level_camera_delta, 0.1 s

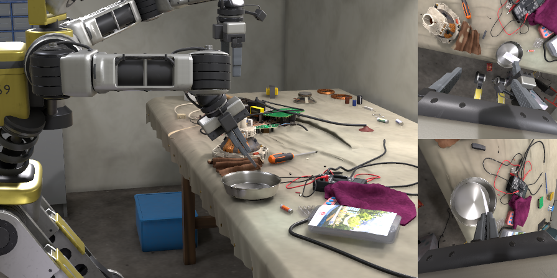R 85 450 1650, 53 84 12, 82 -54 18, 2. L 55 270 1778, 0 100 0, 21 0 -98, 110. Camera 1296, 0 25 97, 100 1 0

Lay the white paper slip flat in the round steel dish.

R500505499500500500499 L500500500
